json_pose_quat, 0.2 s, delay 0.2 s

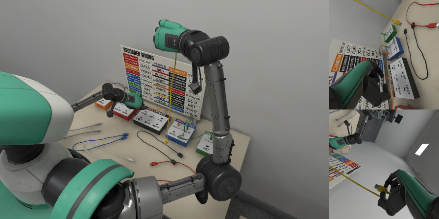R 472 -146 666, 92 34 -21, -35 94 0, 4, tips 19 33 107, 18 59 108, 7 45 63, -10 43 55, -22 42 51. L 538 92 184, 43 20 -88, -40 92 1, 9, tips 18 -30 106, 18 -65 108, 6 -43 74, -10 -40 66, -21 -39 60. Base. Camera -32 -414 917, 61 36 -70, 50 -87 -1
{"right": {"position": [0.472, -0.146, 0.666], "rotation": [0.618, -0.140, 0.765, 0.111], "gripper": 0.004, "thumb": [0.019, 0.033, 0.107], "index": [0.018, 0.059, 0.108], "middle": [0.007, 0.045, 0.063], "ring": [-0.010, 0.043, 0.055], "little": [-0.022, 0.042, 0.051]}, "left": {"position": [0.538, 0.092, 0.184], "rotation": [0.240, -0.195, 0.949, 0.055], "gripper": 0.009, "thumb": [0.018, -0.030, 0.106], "index": [0.018, -0.065, 0.108], "middle": [0.006, -0.043, 0.074], "ring": [-0.010, -0.040, 0.066], "little": [-0.021, -0.039, 0.060]}, "base": [0.000, 0.000, 0.000]}

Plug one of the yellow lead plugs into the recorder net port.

{"right": {"position": [0.453, -0.121, 0.658], "rotation": [0.588, -0.145, 0.789, 0.105], "gripper": 0.000, "thumb": [0.019, 0.047, 0.099], "index": [0.021, 0.045, 0.099], "little": [-0.021, 0.041, 0.051]}, "left": {"index": [0.018, -0.064, 0.107], "middle": [0.006, -0.043, 0.075], "ring": [-0.010, -0.040, 0.065], "little": [-0.021, -0.039, 0.059]}}
